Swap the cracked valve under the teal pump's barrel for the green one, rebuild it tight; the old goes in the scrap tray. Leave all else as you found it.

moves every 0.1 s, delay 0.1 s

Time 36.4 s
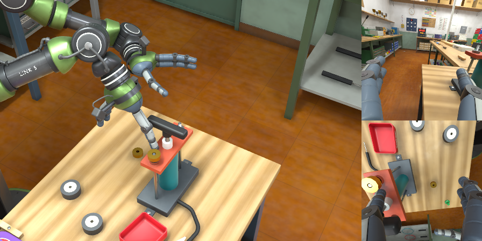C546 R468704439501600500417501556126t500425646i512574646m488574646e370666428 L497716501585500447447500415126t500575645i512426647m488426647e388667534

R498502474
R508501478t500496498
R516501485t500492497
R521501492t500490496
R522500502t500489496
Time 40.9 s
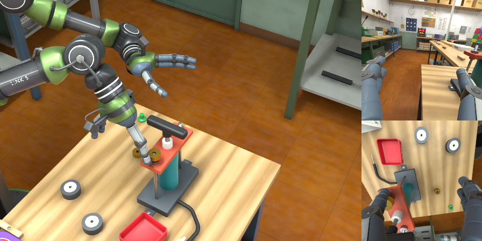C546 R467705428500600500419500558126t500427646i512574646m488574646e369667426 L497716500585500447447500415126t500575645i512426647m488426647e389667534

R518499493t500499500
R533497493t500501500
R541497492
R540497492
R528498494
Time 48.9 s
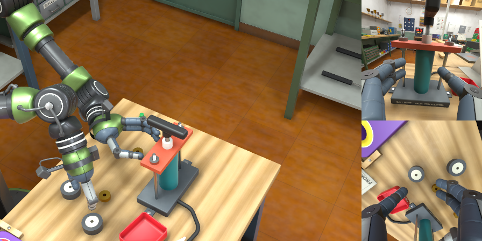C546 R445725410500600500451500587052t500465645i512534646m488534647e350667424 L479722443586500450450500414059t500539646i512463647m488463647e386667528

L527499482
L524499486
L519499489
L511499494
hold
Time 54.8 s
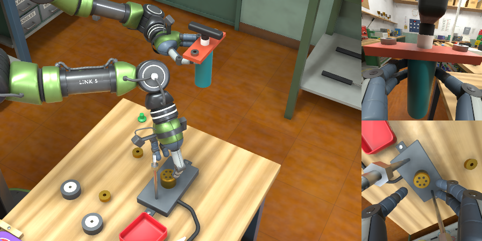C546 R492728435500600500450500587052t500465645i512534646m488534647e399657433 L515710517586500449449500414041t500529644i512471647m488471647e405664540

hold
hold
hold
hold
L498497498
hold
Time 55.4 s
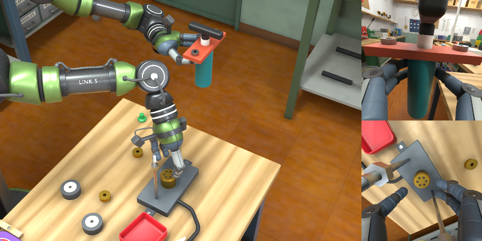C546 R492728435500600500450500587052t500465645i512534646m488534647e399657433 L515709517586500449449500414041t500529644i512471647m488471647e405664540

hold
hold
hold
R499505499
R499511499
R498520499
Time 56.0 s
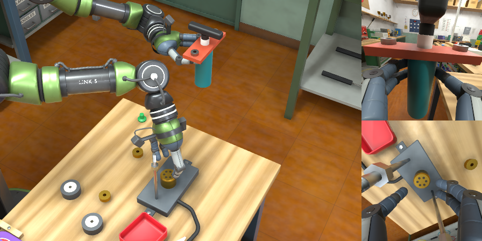C546 R492729435500600500450500587052t500465645i512534646m488534647e399657433 L515709516586500449449500414041t500529644i512471647m488471647e404664539

R497526499
R497525499
R498520499500500500500
R499511499
hold
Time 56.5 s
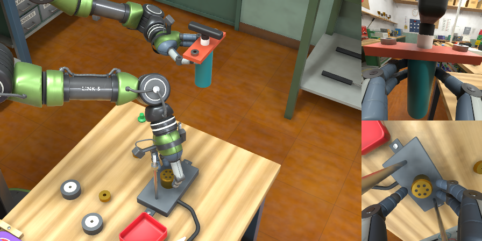C546 R492739434500600500451500587052t500465645i512534646m488534647e402656433 L515709516586500449449500414041t500529644i512471647m488471647e404664539

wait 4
R498499499
hold
hold
R498499499t500508500i500492500m500492500
Rt500502500i500499500m500499500
Rt500508498i500494499m500494499
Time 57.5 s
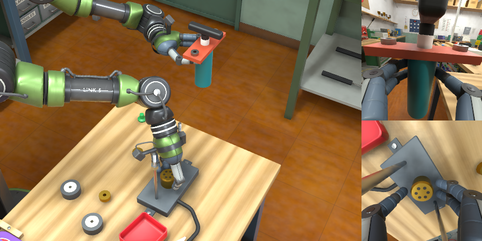C546 R492740434500600500451500587050t500466645i512533646m488533647e402655433 L515709516586500449449500414041t500529644i512471647m488471647e404664539

Rt500505500i500495500m500495500
Ri500495500m500495500
Rt500503501i500496501m500496501
Rt500498500i500496500m500495500 Lt500458480i500539482m500539482
Rt500505499m500496499
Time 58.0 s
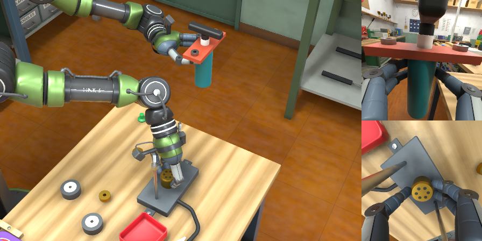C546 R492740434500600500451500587036t500473646i512526647m488526647e402655433 L515709516586500449449500414041t500529644i512471647m488471647e404664539

Rt500513496i500492497m500491497
Rt500521493i500488496m500488496
R498495499i500487496m500487496
R498489500t500519494i500486496m500486496
R497479501
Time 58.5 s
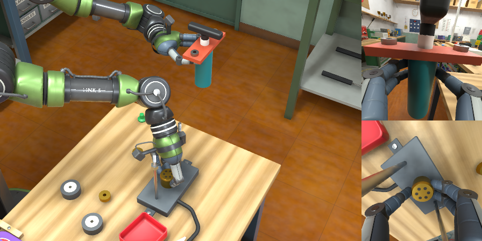C546 R492739434500600500451500587032t500475644i512524646m488524646e402656433 L515709516586500449449500414041t500529644i512472646m488471646e404664539

R495469503
R486468508i500485496
R472476515
R458490522
R448502526
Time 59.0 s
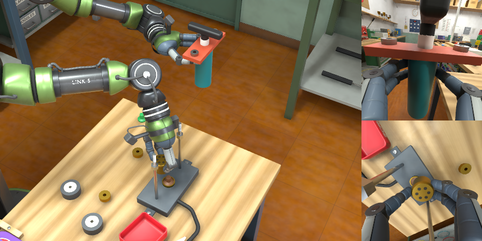C546 R486729438500600500451500587032t500475644i512525646m488524646e395659433 L515709516586500449449500414041t500529644i512472646m488471646e404664539

R446514524
R451524519
R463530513
R478531507
R490528502
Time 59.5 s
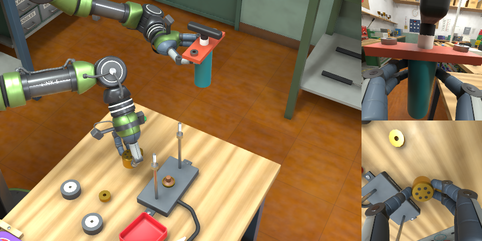C546 R466737447500600500451500587032t500475644i512525646m488524646e378665432 L515709516586500449449500414041t500529644i512472646m488471646e405664539

R496523500
R498516499
hold
R499502499
hold
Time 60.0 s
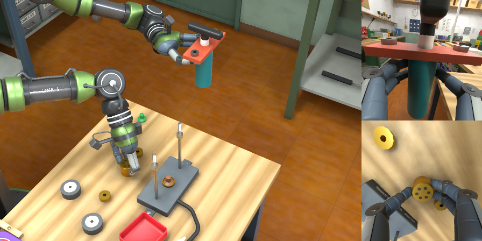C546 R465745447500600500451500587032t500475644i512525646m488524646e378665433 L515709516586500449449500414041t500529644i512472646m488471646e405664539

hold
hold
Rt500509498i500492498m500492498
R499498500t500501500i500499500m500499500
R498497500t500499500i500502500m500502500
R498496500t500498500i500503500m500503500
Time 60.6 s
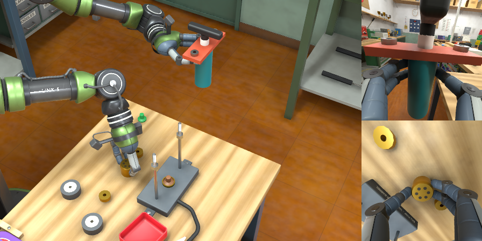C546 R465745447500600500451500587034t500474645i512525647m488525647e379665433 L515709516586500449449500414041t500529644i512472646m488471646e405664540

R498491499t500497500i500504500m500504500
R499485499t500494500i500505500m500506500
R503477498t500494500
R509471497t500496500m500503500
R522466492
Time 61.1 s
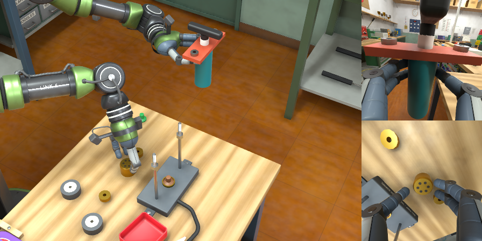C546 R465740447500600500451500587046t500468645i512531647m488531647e378665432 L515709516586500449449500414041t500529644i512472646m488471646e405664540

R535466486
R543473480
R543484476
R540493475
R536497476
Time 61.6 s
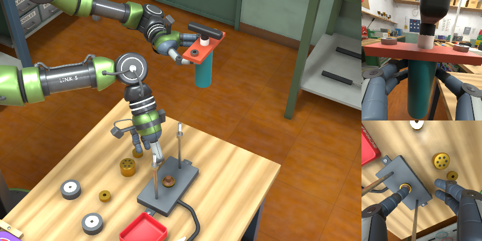C546 R482729441500600500451500587047t500467645i512532647m488532647e388662433 L515709516586500449449500414041t500529644i512472646m488471646e405664540

R528498480
R520498486
R510498492
hold
hold
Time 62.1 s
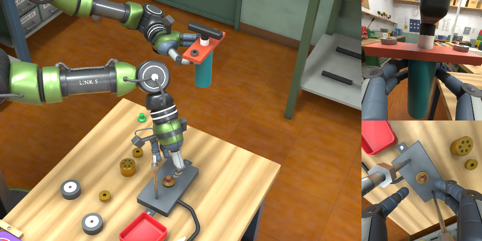C546 R492728434500600500451500587047t500467645i512532647m488532647e399657433 L515709516586500449449500414041t500529644i512472646m488471646e404664539

hold
R498505499t500504501i500496500m500495500
R498510499t500511501i500488500m500488500
R498516498t500511500i500488500m500488500
R499519498t500502499i500498499m500498499
R499520499t500509497i500493498m500493498
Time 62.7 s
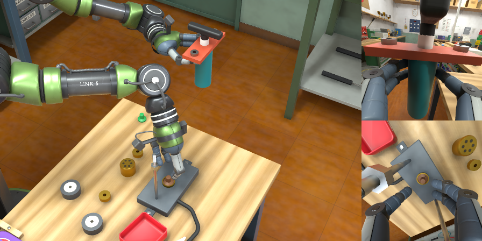C546 R492731434500600500451500587031t500475646i512523647m488523647e400657433 L515709516586500449449500414041t500529644i512472646m488471646e404664539

R499520499t500502500i500498500m500498500
R498518499t500510498i500492499m500492499
R498515499t500513495i500489497m500489497
R498509499t500500501i500499501m500499501
R498504499t500501500i500498500m500498500
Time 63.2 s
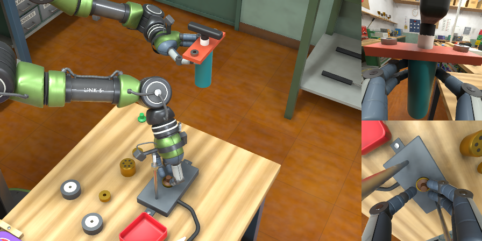C546 R492740433500600500451500587014t500485643i512516645m488516645e403655433 L515709516586500449449500414041t500529644i512472646m488471646e404664539

Rt500493504i500505502m500505502
hold
hold
Rt500503501i500497501m500497501
Rt500505500m500496500
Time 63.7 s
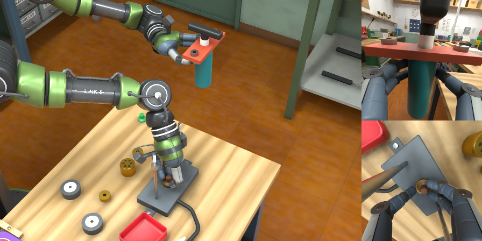C546 R492741433500600500451500587019t500482646i512517646m488517646e403655433 L515709516586500449449500414041t500529644i512472646m488471646e404664539

Rt500506500i500495500m500495500
Rt500506500i500494500m500494500
Rt500506500i500494500m500495500
Rt500506500i500495500m500495500
Rt500501500i500499500m500494500
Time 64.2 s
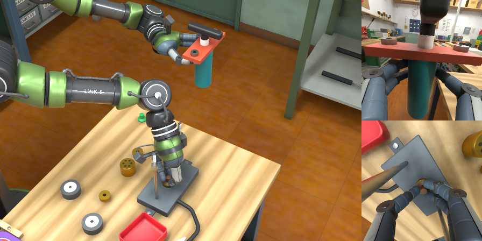C546 R492741433500600500451500587005t500489646i512511647m488511647e403655433 L515709516586500449449500414041t500529644i512472646m488471646e404664539

Rt500504498i500497498m500497499
Rt500506496i500495497m500496497
Rt500505497i500496498m500498498
R499498499t500504498
R499493500
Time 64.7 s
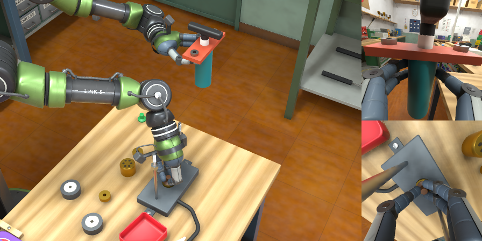C546 R492741433500600500451500587002t500491645i512510646m488510646e403655433 L515709516586500449449500414041t500529644i512472646m488471646e404664539

R498486500
R497476502
R494469503
R488469508t500504499m500497499 Lt500458481i500538482m500539482
R480476512
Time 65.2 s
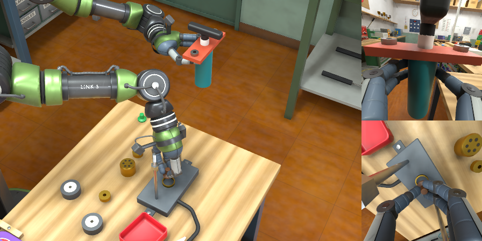C546 R491733434500600500451500587002t500491645i512510646m488510646e400657433 L515709516586500449449500414041t500529644i512472646m488472646e404664539

R474486515
R469494514t500505498i500496499m500496499
R464498509500501500500
R459501499500503500500
R455503482500506500500
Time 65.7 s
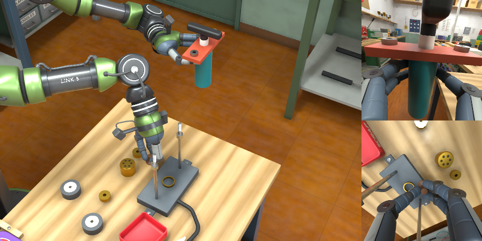C546 R479728440500600500451501587002t500491645i512510647m488509647e389662433 L515709517586500449449500414040t500530645i512473646m488472646e404664539

R456504464500509500500 Lt500456479m500537482
R468505446500514500500
R485506436500516500500
R504506431500518500500
R517506431500517501500
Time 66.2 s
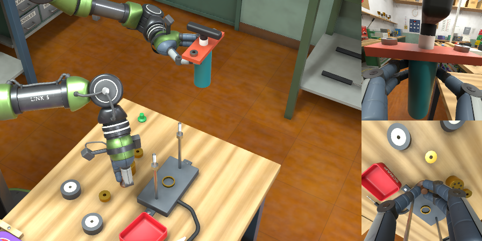C546 R466731421501600500467500594002t500491645i512510647m488509647e374666427 L515709516586500449449500414040t500530645i512473645m488473646e405664539

R524505438500514500500
R525504448500509500500
R520503463499505500500
R513501475
R506500487
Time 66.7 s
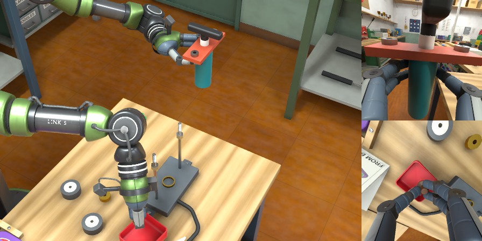C546 R476733398500600500483499599002t500491645i512510647m488509647e387663422 L515709516586500449449500414040t500530645i512473645m488473646e405664539

L498498500
hold
hold
R499500500
R499501500
R499506501
